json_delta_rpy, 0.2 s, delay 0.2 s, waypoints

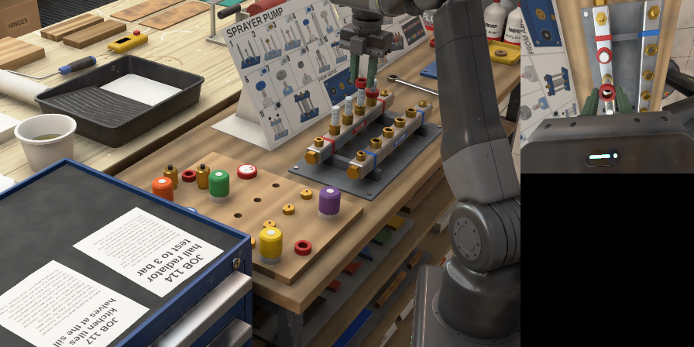R 340 -505 154, 0 0 -100, -93 38 0, 31. Base. Camera 230 1045 846, 19 -83 -53, -97 -22 0

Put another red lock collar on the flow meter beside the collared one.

{"arm": {"position": {"x": 0.0, "y": 0.0, "z": -1.8}, "rotation": {"roll": 0.2, "pitch": 0.0, "yaw": -0.3}, "grip": 0.21}}
